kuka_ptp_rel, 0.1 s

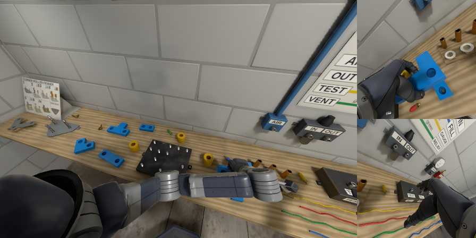R joints 103 43 -66 103 31 -62 7, 409 -562 205, 23 -25 -94, 82 -46 33, 96, tips 15 -12 123, 21 106 124, 4 106 125, -13 107 122, -28 104 102. L joints -33 46 -44 79 -5 -105 73, 398 -155 140, 0 -1 -100, -100 -9 0, 47, tips 15 -15 124, 23 -78 125, 6 -78 125, -10 -43 56, -22 -41 51. Torso joints 666. Base. Head 17 42. Camera 98 39 688, 72 21 -66, 28 -96 1

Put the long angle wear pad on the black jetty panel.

R: PTP_REL {A1 1.88, A2 -0.78, A3 -0.30, A4 3.27, A5 -0.17, A6 -1.45, A7 0.01}
L: PTP_REL {A1 0.88, A2 -1.32, A3 -0.57, A4 3.64, A5 -0.83, A6 -1.73, A7 0.05}
L: GRIP(32.9)
SET_base({forward -0.4, left 32.7, turn_left 0.03})
